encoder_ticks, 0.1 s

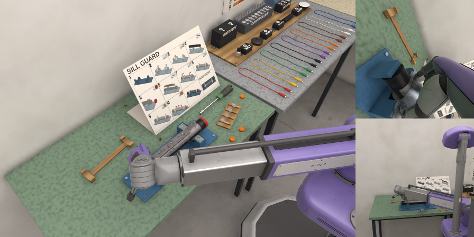R joints -51 93 208 -47 -91 42, 588 438 85, -4 -52 -85, 100 -6 -1, 40, tips 15 7 122, 15 88 122, 6 36 87, -9 31 78, -18 32 70. Torso joints 585. Base. Camera 149 755 929, 45 -48 -75, -75 -66 -2
1469,3102,208,1517,1009,2527,40,15,7,122,15,88,122,6,36,87,-9,31,78,-18,32,70,585,0,0,2048

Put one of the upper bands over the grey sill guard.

1469,3103,208,1517,1009,2527,38,15,10,122,15,85,123,6,36,86,-9,31,77,-18,32,71,585,0,0,2048
